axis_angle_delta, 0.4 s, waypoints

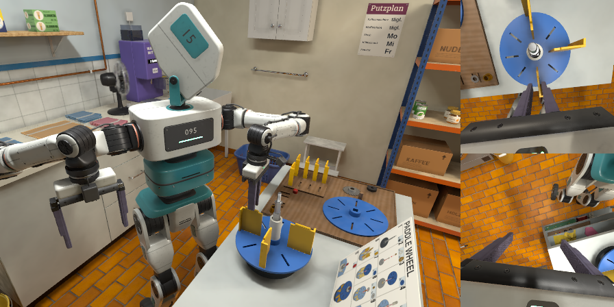R 328 -383 260, 0 0 -100, 0 100 0, 128. L 408 96 198, 0 -1 -100, 46 -89 1, 23. Base. Camera 974 -443 768, -72 54 -44, 59 80 3

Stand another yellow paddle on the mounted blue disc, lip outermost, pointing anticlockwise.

right position: 0.0 0.0 0.0
left position: -2.9 6.1 4.6; rotation: -0.01 0.01 1.00 36.9
base: 0.0 0.0 0.0
